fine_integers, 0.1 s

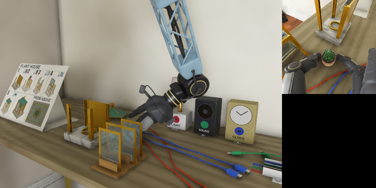R 714 -161 41, -19 72 -67, 97 26 0, 41, tips 0 -34 176, 30 117 164, 0 30 178, -30 117 164. Camera 66 -447 318, 92 35 -19, 36 -93 0
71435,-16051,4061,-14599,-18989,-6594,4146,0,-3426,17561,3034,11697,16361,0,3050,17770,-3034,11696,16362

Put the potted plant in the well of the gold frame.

71442,-16053,4149,-14600,-18987,-6592,2672,0,-2970,17465,3034,11259,16702,0,2562,17604,-3034,11258,16703
